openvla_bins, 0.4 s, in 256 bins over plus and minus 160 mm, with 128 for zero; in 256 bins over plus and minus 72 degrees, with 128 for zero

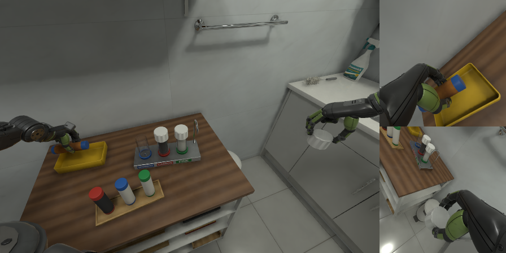R 430 26 506, 1 75 66, -76 -42 49, 51, tips 15 14 124, 24 79 125, 6 80 125, -10 43 56, -22 41 51. L -502 85 682, 0 76 66, 23 64 -74, 31, tips 15 -23 124, 24 -68 125, 7 -68 125, -10 -42 56, -22 -41 51. Base. Head 19 41. Camera 609, 0 -75 -66

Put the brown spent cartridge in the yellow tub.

128 128 128 128 128 128 96 128 128 128 128 128 128 128 128 128 128 128 128 128 128 128 132 139 137 128 127 127 42 128 128 128 128 128 128 128 128 128 128 128 128 128 128 128 128 128 128 128 128
